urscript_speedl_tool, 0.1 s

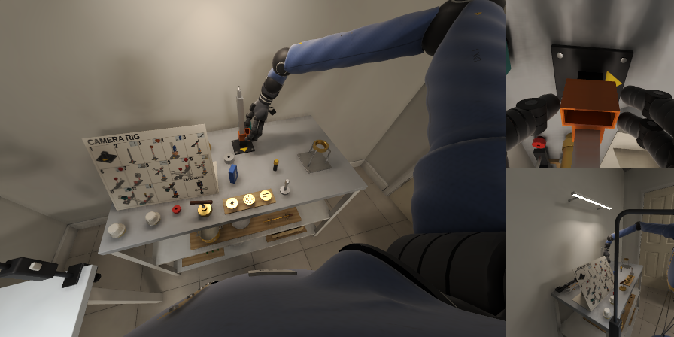R -24 567 684, -42 90 -11, 26 1 -97, 61, tips 0 -42 176, 15 41 178, -15 42 178. Base. Camera 658, 0 78 62, 100 0 0

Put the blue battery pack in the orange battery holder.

speedl(in_tool([0.005, 0.000, -0.004, 0.00, 0.00, 0.00]), a=5)
rq_move(147)
set_thumb([0.000, 0.000, 0.000])
set_index([0.000, 0.000, 0.000])
set_middle([0.000, 0.000, 0.000])
set_base([0.000, 0.000, 0.00])
